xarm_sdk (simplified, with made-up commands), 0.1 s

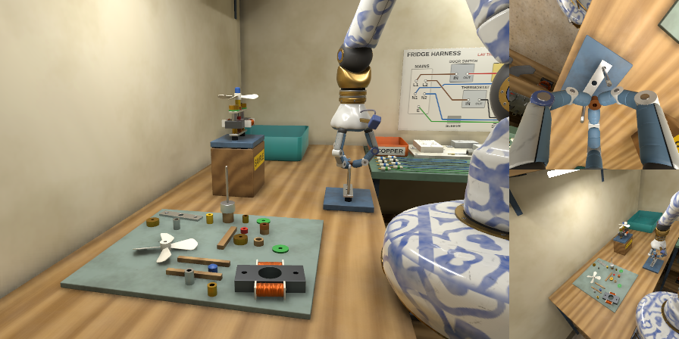R 331 -306 87, 0 1 -100, 99 16 1, 12, tips 0 -14 132, 13 7 132, -12 6 132. Base. Camera 211 558 290, 37 -90 -24, -92 -38 -1
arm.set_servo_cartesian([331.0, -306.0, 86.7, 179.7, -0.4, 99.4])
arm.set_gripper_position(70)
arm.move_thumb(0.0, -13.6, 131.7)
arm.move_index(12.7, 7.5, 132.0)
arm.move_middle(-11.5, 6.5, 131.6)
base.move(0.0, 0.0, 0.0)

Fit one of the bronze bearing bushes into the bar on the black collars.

arm.set_servo_cartesian([329.9, -305.8, 57.9, 179.6, 0.1, 99.3])
arm.set_gripper_position(0)
arm.move_thumb(0.0, -8.7, 128.7)
arm.move_index(2.6, 1.6, 125.0)
arm.move_middle(-2.9, 3.5, 126.1)
